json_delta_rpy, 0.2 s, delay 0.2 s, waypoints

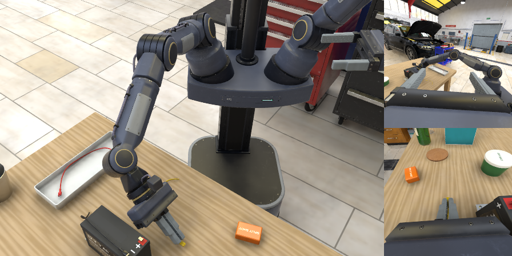R 757 -233 29, 47 61 -64, 81 -58 5, 4. L 453 122 353, -4 -100 -7, -100 4 0, 110. Camera 1191 -189 779, -74 -2 -68, -3 100 0

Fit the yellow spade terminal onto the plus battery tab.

{"right": {"position": {"x": -5.2, "y": -11.0, "z": 81.0}, "rotation": {"roll": 0.0, "pitch": 0.1, "yaw": 0.3}, "grip": 0.00}, "left": {"position": {"x": 0.3, "y": -1.2, "z": -0.1}, "rotation": {"roll": 0.0, "pitch": -0.1, "yaw": 0.0}}}
